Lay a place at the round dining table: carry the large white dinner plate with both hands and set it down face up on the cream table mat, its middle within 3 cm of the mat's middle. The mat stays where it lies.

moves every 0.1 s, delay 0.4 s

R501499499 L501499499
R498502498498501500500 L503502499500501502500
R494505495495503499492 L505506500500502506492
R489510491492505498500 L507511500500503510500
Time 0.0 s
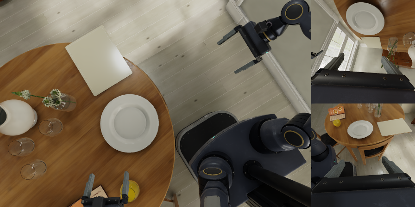C584 R562691308435567464453502588110e652634274 L459684209502560580402517490110e533630176

R485512487489506497490 L509514500499504514482
R481514485486507496500 L511516500499504516500
R479516484485508496490 L512518500499505518489
R479517484484509496500 L512519500499505518500
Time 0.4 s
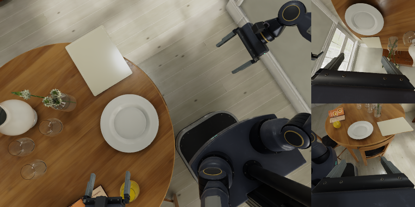C584 R560693307435566463456507590102e651634274 L460686209500560580401511492110e534630176

R479516484485509496490 L512519500499505518490
R479516485485509496500 L512519500499505518500
R479516484485509497490 L511518500499506518490
R479516485485509497500 L511518500499506518500
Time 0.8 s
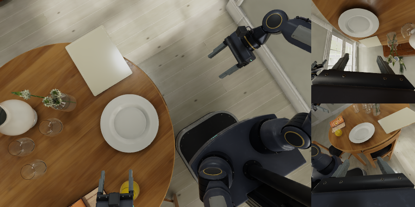C584 R551700301434562457467528590082e647635279 L464693209491560580401488499082e540629176

R479516485485509496490 L511519500499505518490
R479516485485509496500 L511519500499505518500
R479516485485509496490 L511519500499505518490
R479517485485508496500 L511519501499506518500
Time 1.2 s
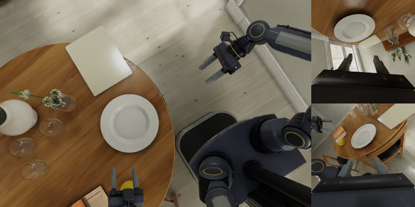C584 R542707295432555452480549585062e641637284 L469701209482557580408462506062e545628176

R479516485485508497495 L511519501499506518495
R479516485485509497500 L510519501499505518500
R479516485485509496500 L510519501499505518500
R479516485485509496500 L510519502499506518500
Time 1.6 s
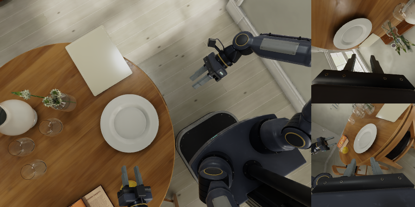C584 R533714289428548450494568573042e633641289 L473709210474552582421440513042e547628176

R478517485485509496500 L510520502499506518500
R478517486485509496500 L509520503499506518500
R479516486485509496500 L508520503500506518500
R480516487485509496500 L507520503500505518500
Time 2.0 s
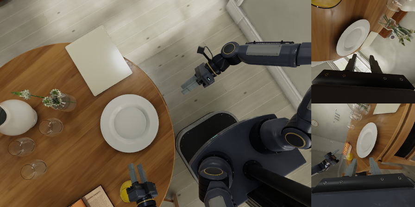C584 R523721283425541449506582557037e626646294 L477718210468545583441422519037e542629175

R480516486485509497500 L506520503499505518500
R479517487486508497500 L505520504499505517500
R479517487489506497500 L504521504499504514500
R481517488493504498500 L503520505499503510500
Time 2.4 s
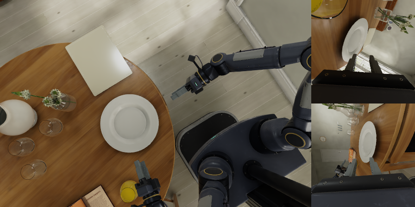C584 R514728277420534450518592535037e617653300 L480726212464536586464410523037e528632176

R485515489497502500500 L502516504
R491509493 L501510503
hold
L501500500
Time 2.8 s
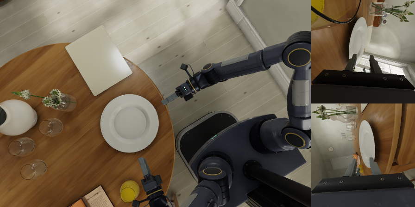C584 R504736272417529453525596516037e609662305 L482735213462529588487404526037e509640175

hold
R501500500
hold
hold
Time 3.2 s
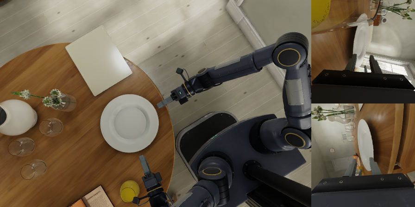C584 R501739269416528453524596514037e604667306 L482739215463529588489404526037e501645175

L502498500
hold
hold
R501500499 L501501500
R500508499 L501509501
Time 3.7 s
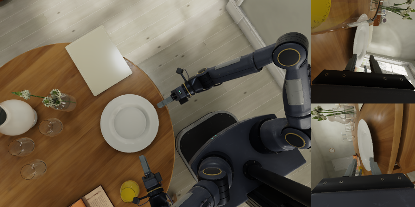C584 R501739269416528453524596514037e604667306 L482739215463529588489404526037e501645175

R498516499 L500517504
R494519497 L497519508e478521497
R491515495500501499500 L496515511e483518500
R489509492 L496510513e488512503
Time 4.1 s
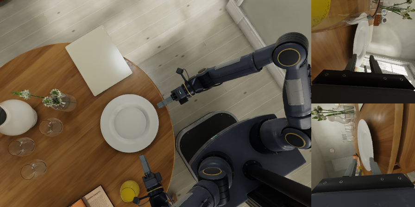C584 R501740269416528453524596514037e604667306 L482740215463529588489404526037e501645175

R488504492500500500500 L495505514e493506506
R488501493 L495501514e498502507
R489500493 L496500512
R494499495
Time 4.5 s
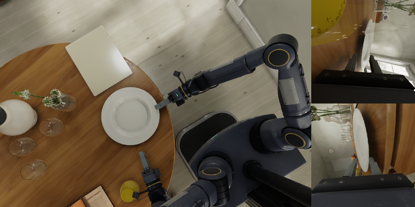C584 R498747268416529454526596514037e600673308 L481747218463528588489404526037e493653175

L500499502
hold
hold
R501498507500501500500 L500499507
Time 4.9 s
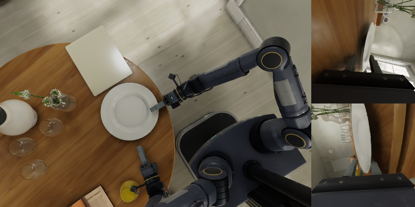C584 R492748265416529453525596514037e596675306 L478748224463529588489404526037e491654177

R501498514500502501500 L499499515501501500500
R501499518500502501500 L498499519501502500500
R501500516500502500500 L498499517500502501500
R501499515500502500500 L498498515500502501500
R501499514500502500500 L499498514500502500500
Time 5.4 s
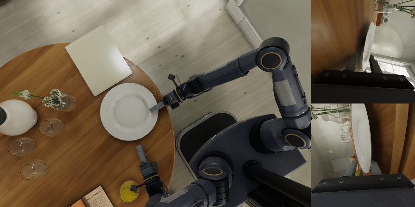C584 R492748265416529454525596514037e595676306 L478748225463529588489404526037e491654178

R501499513 L499499512
R501499511500501500500 L499499511500501500500
R501499507
L501499502
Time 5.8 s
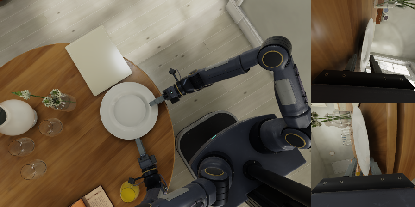C584 R492748273415528456525596513037e597676307 L477748233465528589490404526037e491654181

hold
hold
hold
R502499500
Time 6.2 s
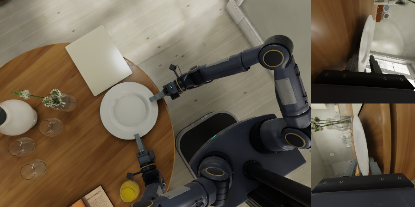C584 R492748277414528457526596512037e598676308 L476748237467528590490404526037e491654183

hold
R502499499
R502499499
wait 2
R501499500500500501463 L501499499500500500463
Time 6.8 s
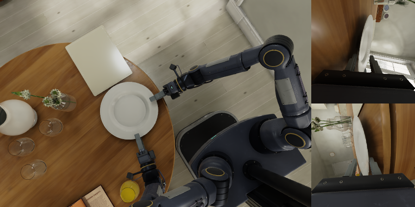C584 R492748277414528457526596512037e598676308 L476748237467528590490404526037e491654183

hold
hold
L501499500
R501498499500500500500
hold
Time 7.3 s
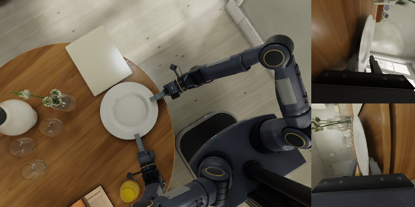C584 R493748277414528457525596512037e598676308 L476748237467528590490404526037e491654183

hold
hold
R500497498 L502497501
R500492498 L502492500
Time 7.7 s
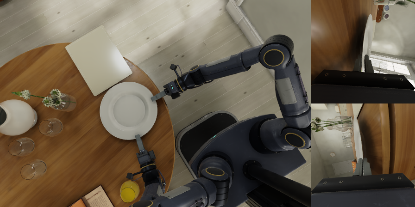C584 R493748277414528458525596512002e598676308 L476748237466528590490404526003e491654183

R500485498 L502486500
R501481498 L502482501
R501482499 L502482501
R501488498 L502488501
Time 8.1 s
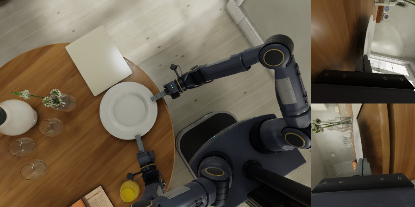C584 R493748277414528458526596510002e598676308 L476748237466528590488404525002e490654183

R500494498
hold
hold
R500496509 L501497511
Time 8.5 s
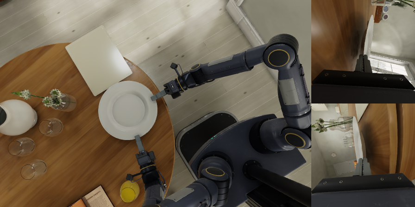C584 R493742277414527458526596510002e600672307 L476742237466528590488404525002e497648182

R499495520 L500495522
R495494532 L495493534
R490493539 L490493541
R483493544 L484493546
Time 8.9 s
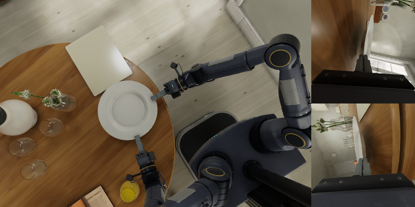C584 R493741277414528458526596510002e600671307 L476741237466528590488404525002e498647182

R477494545503500500500 L478493547499502503500
R475495540503504500500 L471494544499506503500
R475495533503509500500 L466494539499510502500
R475496528503511500500 L463495536499513502500
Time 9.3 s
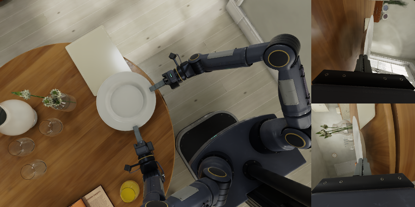C584 R490739290414527457525596510002e600672307 L474739249466528590488404525002e499646186

R474497526503512500500 L461496535499513503500
R473499524503512500500 L460498534499513503500
R472499523503512500500 L460499534500513503500
R472501522503512500500 L460501533500512503500
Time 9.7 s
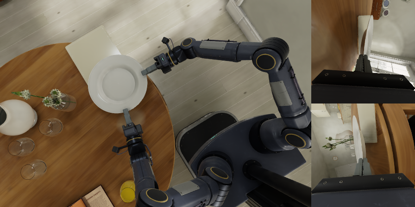C584 R481738307412527462526596508002e593677306 L462738268471528592490404526002e496648193

R472503521503511499500 L461503532499511503500
R474507519502511499500 L463506530499511503500
R479510516503510499500 L469510525500509503500
R486514511503507499500 L480514518500506503500
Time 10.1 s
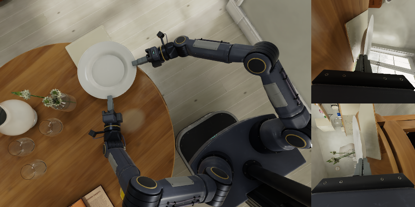C584 R470738318406527478527596504002e588682304 L444737282489527595494404527001e488657200

R492516506503504499500 L489516511500503503500
R496514502 L495514504
R499511500 L499511501499500503500
R500505499502501499500 L501505499
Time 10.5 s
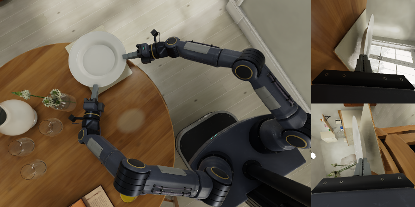C584 R459741326404527492527596500002e580691301 L429741295504527596498404527001e479673210

hold
R500499498
hold
hold
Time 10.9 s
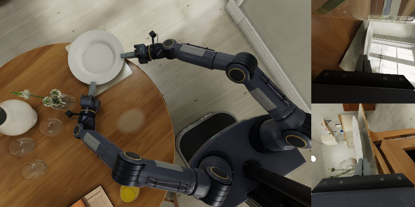C584 R457747328404527495527596499002e578697300 L425747298507527596499404527001e476681213

R501499499503501498524 L501500500500500503525
hold
hold
R500498499
R500499499502500499500
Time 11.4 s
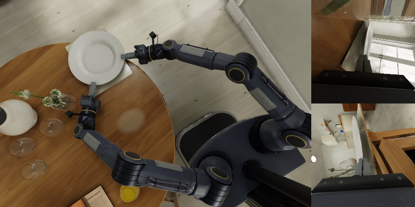C584 R457748328404527495527596499002e578698301 L425747298507527596499404527001e476682213

hold
R503499500 L501499497
R511496501 L504496490
R520492501 L508492480
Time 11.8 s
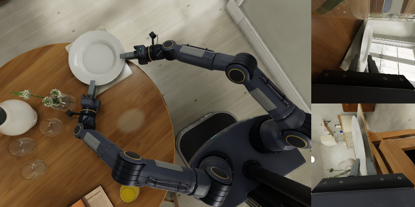C584 R457748328404528496528596500025e578697300 L426747298507527596501404527026e476682213

R529486501 L513486471
R533480501500500500516e527469513 L517480466500500500516
R533473501 L519473468
R528469500500500500529 L520469473500501500529
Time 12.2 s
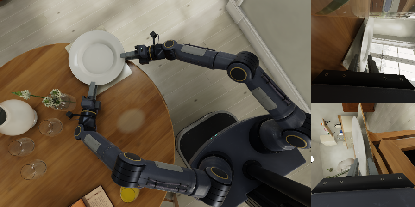C584 R459747328404528496528596501026e579696301 L426747295506527596502404527026e476681212

R519471500 L517472481
R511477500 L512477489
R505487499 L507486495
hold
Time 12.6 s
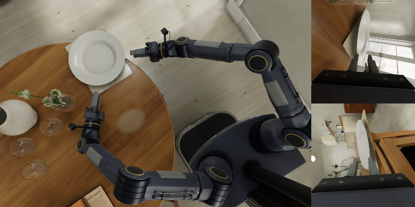C584 R472738329404528497528596501037e590683307 L433738282506527596502404527027e480669203

hold
hold
hold
hold
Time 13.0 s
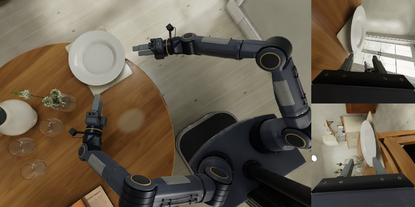C584 R476731329404528497528596501055e596675306 L437730278506527596502404527055e485660199

R502499500
hold
hold
hold
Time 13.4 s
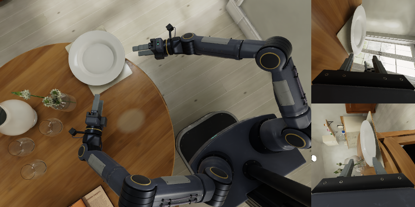C584 R475731329404528497528596501055e596675306 L437730278507527596502404527055e485660199

hold
hold
hold
hold
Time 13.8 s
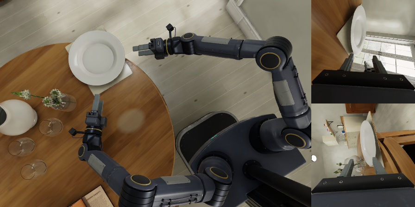C584 R476731329404528497528596501055e596675306 L437730278507527596502404527055e485660199

done
